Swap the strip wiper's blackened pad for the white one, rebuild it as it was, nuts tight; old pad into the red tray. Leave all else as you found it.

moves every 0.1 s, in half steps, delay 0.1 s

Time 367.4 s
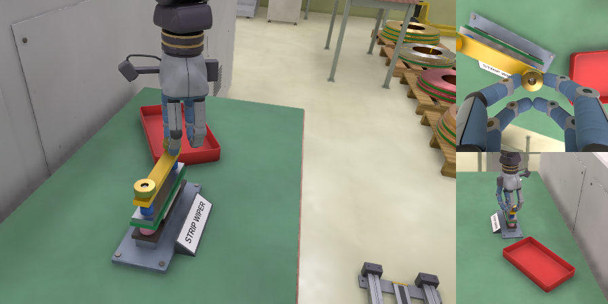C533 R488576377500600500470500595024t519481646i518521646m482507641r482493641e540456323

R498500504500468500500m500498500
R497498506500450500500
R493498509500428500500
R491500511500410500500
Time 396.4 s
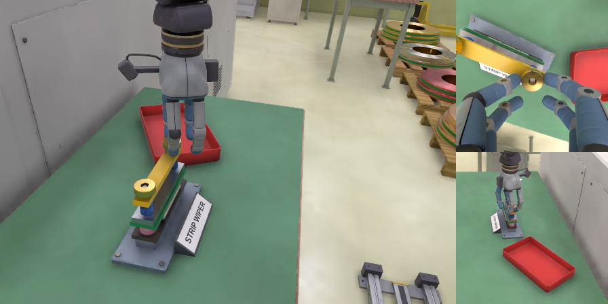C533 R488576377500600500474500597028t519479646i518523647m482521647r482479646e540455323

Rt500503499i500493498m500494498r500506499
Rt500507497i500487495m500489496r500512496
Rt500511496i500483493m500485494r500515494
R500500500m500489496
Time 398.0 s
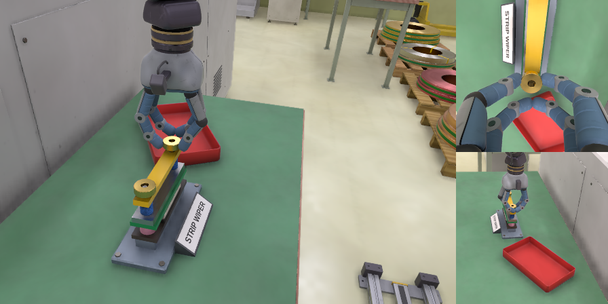C533 R483576379500600500401500489023t520480646i518519646m482507642r482494642e537458325

R484498498502392500500
R485500494500394500500
R485500492500394502500
R487500489500394502500
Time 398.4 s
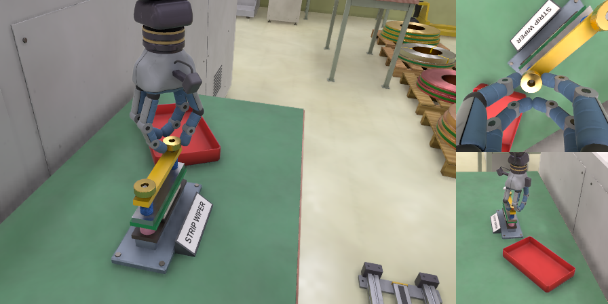C533 R480576379500600500427500431024t520480646i518520646m482507642r482494642e536458325

R490498487502392502500i501485494r500502499
R490500487502392502500i501486495
R496500484502394500500t499510497i502488496m500500501r500499500
R502500482502394500500t499511497i502485495m500498500r500502500
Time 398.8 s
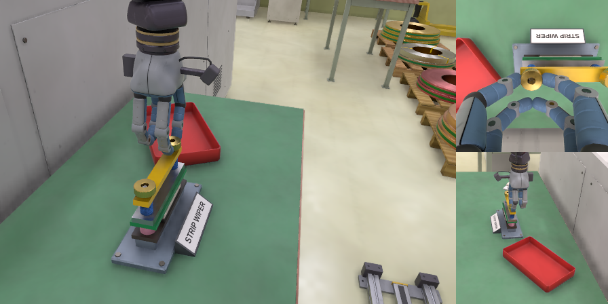C533 R479576376500600500502500400024t520480646i518520646m482507642r482494642e535458324

R502500484500402500500t499512496i502484494m500497499r500503499
R505500487500420500500i502485495
R501500492500446500500t499511496i502486495m500498499r500501499
R499500494500474500500t498510497i502488496m500500499r500499500
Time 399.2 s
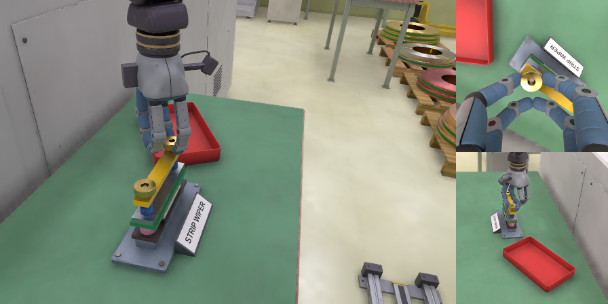C533 R480576374500600500552500415024t519480646i518520646m482507642r482494642e536457323

Rt499509497i502489496m500501500
Ri502490497r500499501
Ri502489496
R500500500500502500500t500505498i501494498
R500500500500508500500t499500500i500499500r500501499
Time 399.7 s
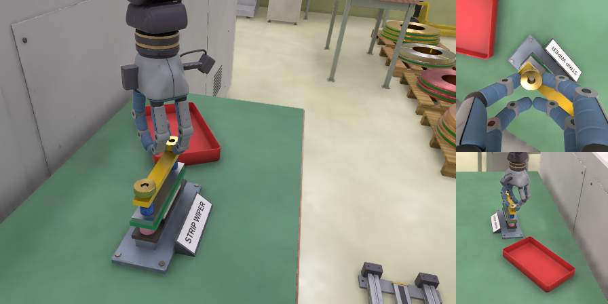C533 R480576373500600500557500418024t519479646i518520646m482508642r482492643e536457322

R498500502500520500500t500499500i500501500r500500499
R496500504500536500500m500501500r500499499
R497500508500560500500t500499500i500501500m500502500r500498500
R497500512498588500500i500501500r500498500
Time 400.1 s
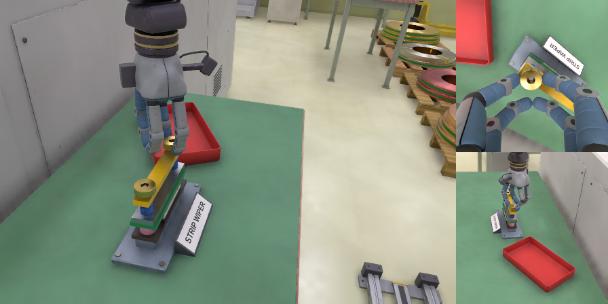C533 R479576374500600500535500406028t519477647i518522647m482509642r482492642e536457323

R500500516498606500500t500496500i500505500m500506501r500494501
R500500518500614500500t500492500i500507500m500514503r500485503
R504500518500616500500t500494499i500505500m500515503r500484503
R508502517498616500500t500498500i500503500m500513503r500487503
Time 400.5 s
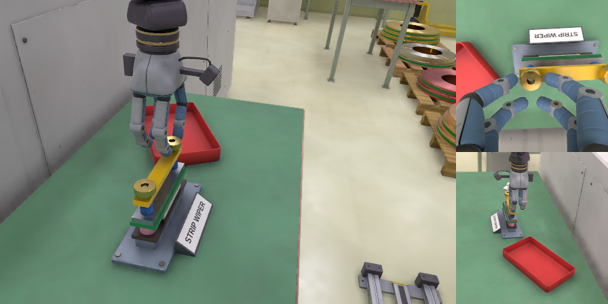C533 R479576377500600500470500405038t519472647i518526647m482517644r482483644e535458324

R512502515498616500500r500492502
R513500511500616498500t500502500m500504501
R515500506500616498500t500501500
R517500504500616500500m500502500
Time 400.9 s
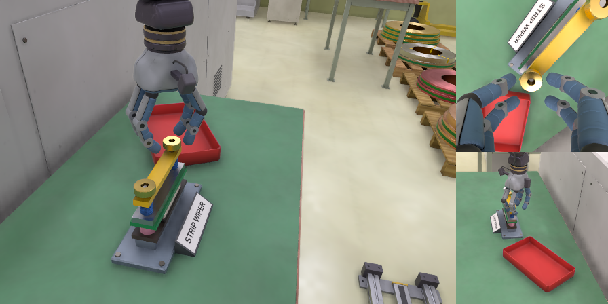C533 R482576380500600500406500466040t519472647i518528647m482527646r482473647e536458326

R518500502498616500500
R518500498498616500500
R516500496500616500500
R515500492500616500500
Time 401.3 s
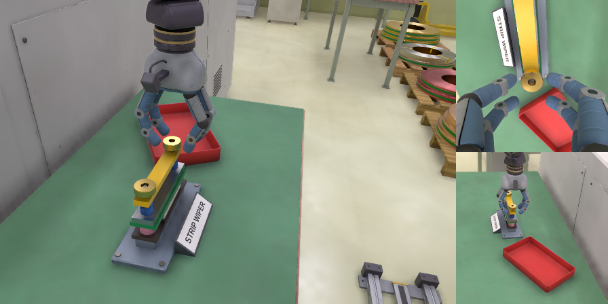C533 R485576380500600500411500545040t519472647i518528647m482528646r482473647e538457325

R513500488500616500500
R511500487498616500500
R506500483498616500500
R504500483498616500500
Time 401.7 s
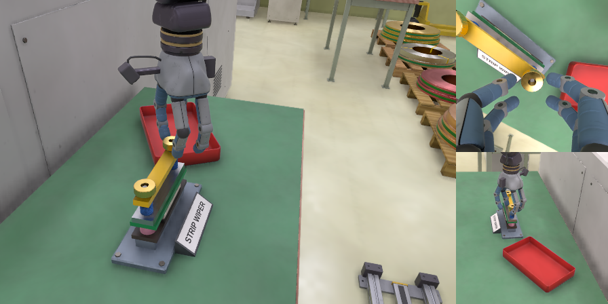C533 R488576377500600500471500596040t519472647i518528647m482528646r482473647e540456323

R500500482500616500500
R498500482500616498500
R494500483498616498500
R490500485498616500500
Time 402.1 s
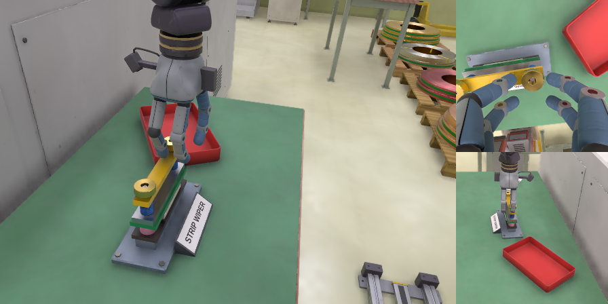C533 R487576373500600500550500587040t519472647i518528647m482528646r482473647e540455322

R486500487500616500500
R485500492500616500500
R483502494498616500500
R483500496498616500500
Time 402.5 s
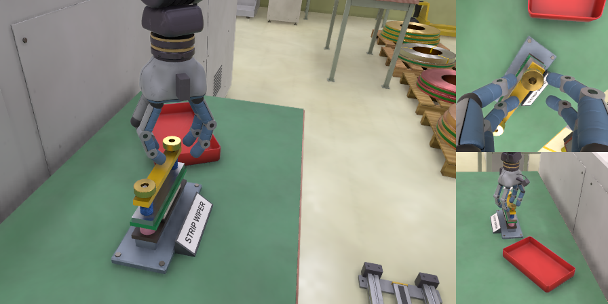C533 R484576371500600500597500523040t519472647i518528647m482528646r482473647e539455321

R482500500500616500500
R484500504500616500500
R487502506498592500500
R492500503498548500500
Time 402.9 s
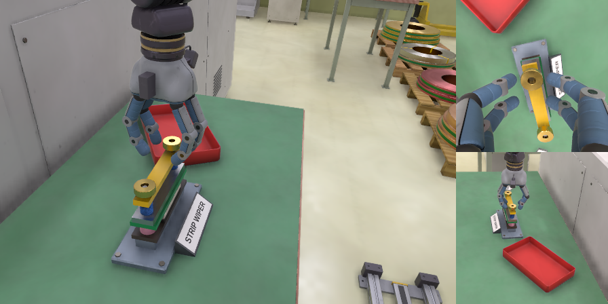C533 R481576372500600500587500450040t519472647i518528647m482528646r482473647e537456321

R498500500500514500500
hold
hold
Rt500504500i500496500m500497500r500503500
Rt500507500i500495500m500494500r500505500
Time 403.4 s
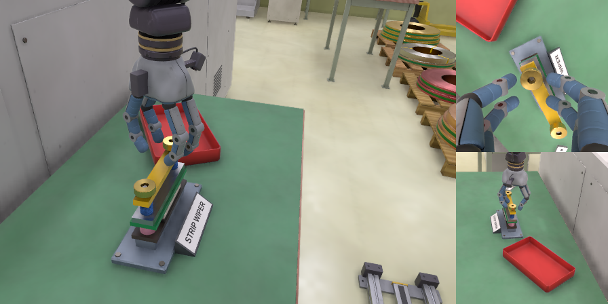C533 R481576372500600500583500445040t519472647i518528647m482528646r482473647e537456321

Rt500505500i500495500m500490500
Rt500505500i500495500m500496500r500505500
Rt500504500i500495500m500496500r500505500
Rt500501500i500499500m500499500r500501500
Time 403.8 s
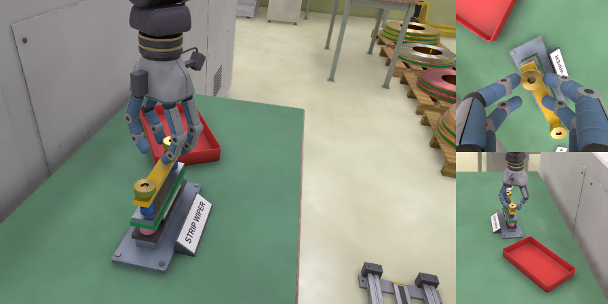C533 R481576372500600500583500445028t519478647i518522647m482521646r482478647e537456321

Rt500505498i500493498m500493498r500506498
Rt500509497i500487495m500487496r500511496
Rt500512496i500483494m500485495r500515495
Rt500511496i500484494r500511496
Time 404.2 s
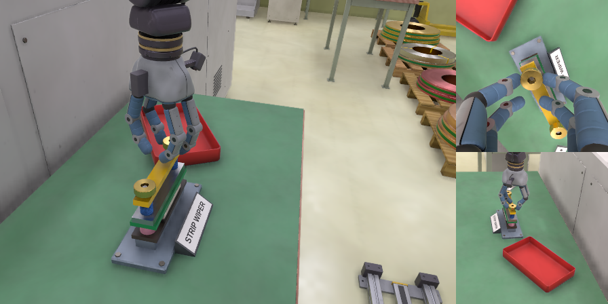C533 R481576372500600500583500445025t519480646i518521646m482513644r482486644e537456322

R502500500500496500500t500513495i500482494m500492497r500508497
R502500500500486500500t500513496i500483494m500496499r500504499
R504500498500468500500t500512496m500497499r500503499
R508500497500450500500
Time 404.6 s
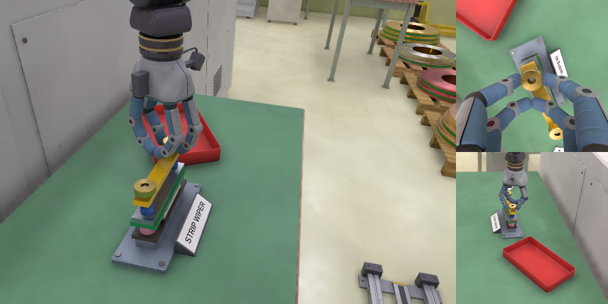C533 R481577372500600500586500448024t519480646i518520646m482506642r482493642e537456322

R512498497502426500500t500510497i500485496m500499500r500501500
R516498498502402500500t499509497i500487496m500501500r500499500
R516500500502388500500i500488497m500502501r500498501
R517500504500382500500t499508497i500489496m500503501r500497501
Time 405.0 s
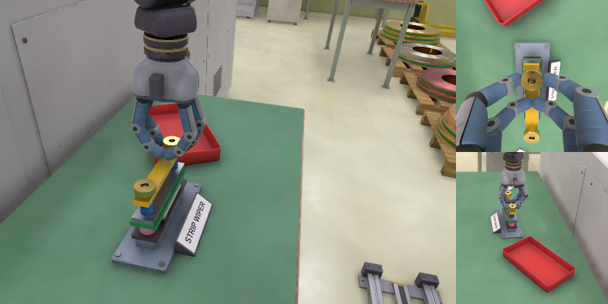C533 R484576371500600500600500504024t519480647i518520647m482507642r482492643e539455321

R515500506500382500500t500507498i500491497m500504501r500497501
R513500511500380500500t500506498m500503501r500497501
R512500515502380500500t500506498i500489497m500501501r500499501
R510500517502380502500t499507498i500488496m500499500r500501500
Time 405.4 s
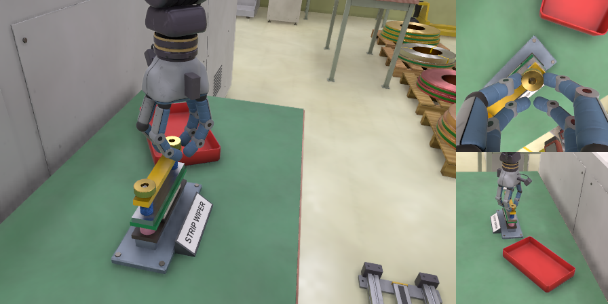C533 R486576372500600500572500569025t519481646i518521647m482510643r482489643e540455321

R508500515500382500500t499509497i500486495m500497499r500503499
R502500518500382500500t499507498i501489497m500499500r500501500
R498500518502382500500t499506498i501490497m500502500r500498500
R498498516502380500500i501491497
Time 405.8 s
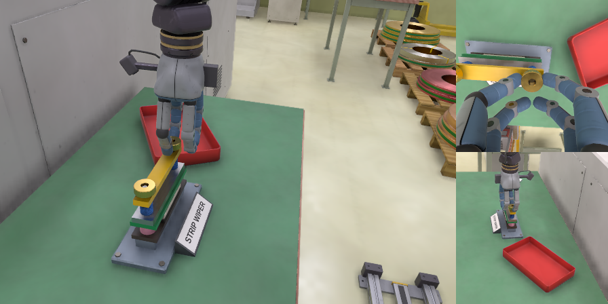C533 R487576376500600500488500599024t519480647i518521646m482509643r482490644e540456323

R492500515502380500500t500504499i501494499m500505502r500495502
R489500513500380500500t500505498i501492498m500502501r500497501
R487500512500382500500t500506498r500499500
R483500508500382500500t499505499i501492498r500499500
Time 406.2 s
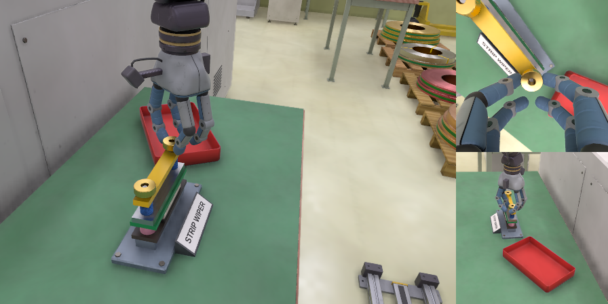C533 R486576379500600500418500558025t519480647i518521647m482512645r482486645e538457325

R483500506502382500500t499506498i501491497m500499499r500501499
R482500500502382500500i501492498r500500501
R482498498502380502500i501492498r500501500
R483500494500380500500i501493497m500501500r500500501
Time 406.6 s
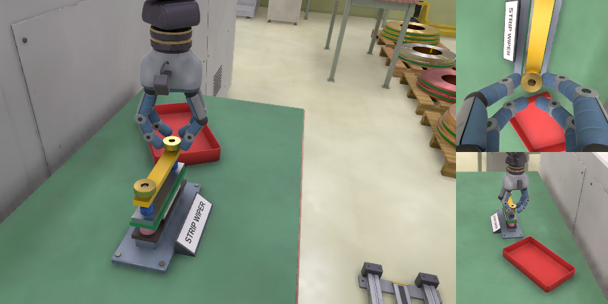C533 R482576380500600500402500480025t519480647i518520647m482511644r482487645e536458326

R485500490500382500500i501492498m500501501
R484500488500382500500t500507498i501491497m500499500r500501499
R488498485500382502500i501492498m500500501r500500499
R490500485502382502500i501492498m500499500r500501499
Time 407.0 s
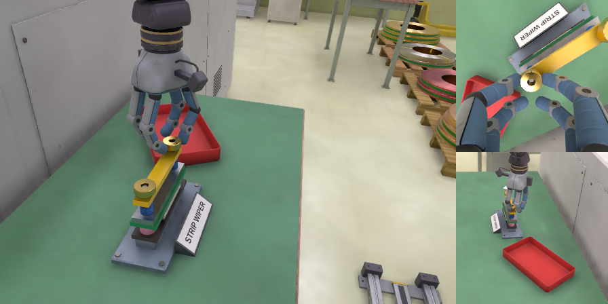C533 R480576378500600500449500414025t519479647i518520647m482512644r482487645e535458325

R496500482502382500500t499509497i501491497m500498499r500502499
R502500480502380500500t499507498i501493498m500501500r500499501
R502500482500394500500i501492497m500499500r500500501
R505500487500416500500t499506498i501494498m500502501r500498501
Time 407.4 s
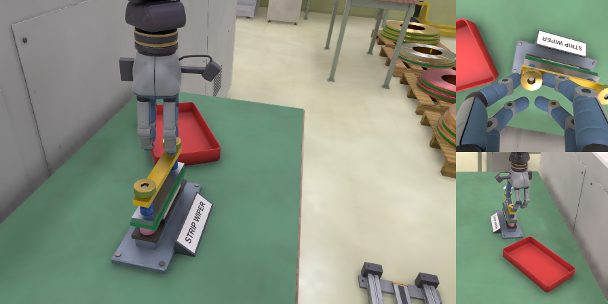C533 R479576375500600500529500404025t519479647i518520647m482511644r482488644e536457323

R503500492500444500500t499507498i501492498m500501500r500500499
Rt500506498i501494498m500502500r500498500
Ri501494498
R500500500500500500500i501494498
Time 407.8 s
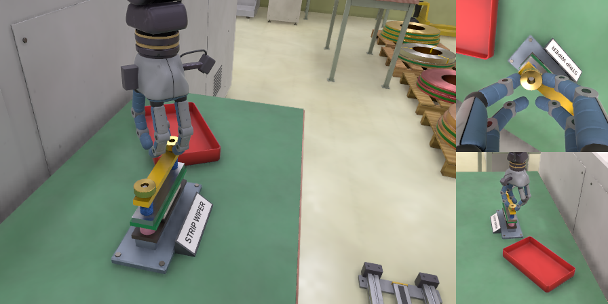C533 R480576373500600500558500418025t519479647i518520647m482513644r482486645e536457322

Rt500507498i501493498m500499500r500501500
R500500500500502500500t500503499i501496499m500499500r500501500
R500500500500508500500t499500500i500499500m500499500
R498500502500520500500t500499500i500501500m500501500r500499500
R496500504500536500500m500502500r500498500
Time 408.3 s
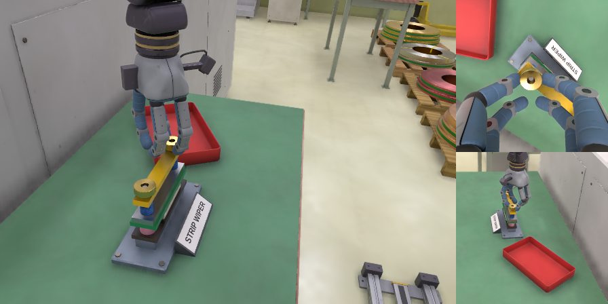C533 R479576373500600500553500415027t519478647i518521647m482512644r482486645e536457322

R497500508500558500500t500499500i500502500m500503500
R497500512498584500500r500497500
R500500516498602500500t500495500i500505500m500506501r500494501
R500500516498608500500t500493499i500506500m500511501r500490501
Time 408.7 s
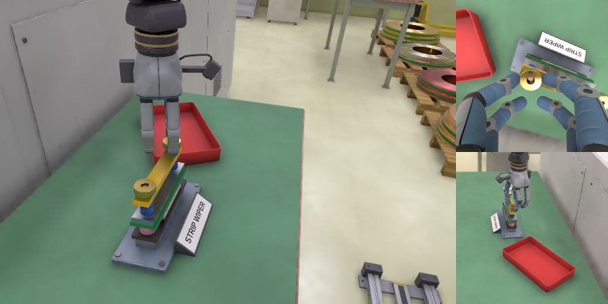C533 R479576375500600500511500401030t519477647i518522647m482515644r482484645e535457323

R504500516500610500500t500495500m500511502r500490502
R506502515500610500500t500499500m500509501
R510500515500610500500t500501500m500505501r500496501
R512500513498608500500
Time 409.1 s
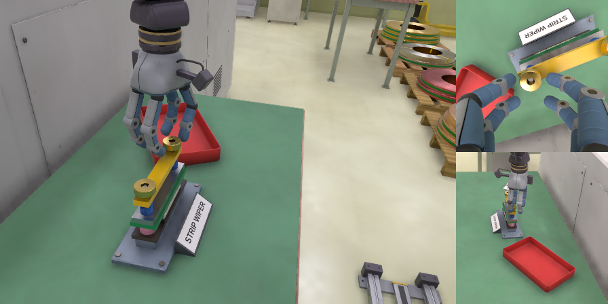C533 R480576379500600501432500427040t519472647i518528647m482527646r482474647e536458325

R515500508498608500500r500498500
R515500506498610498500
R516500502498610498500
R516500500500610500500
